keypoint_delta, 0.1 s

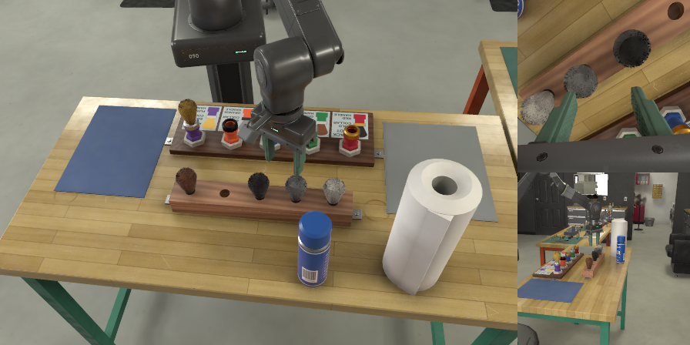R 8 654 567, 0 100 0, -80 0 60, 56. Camera 1566, -5 77 64, 100 6 0

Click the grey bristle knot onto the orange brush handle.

R521503481498500497502500502
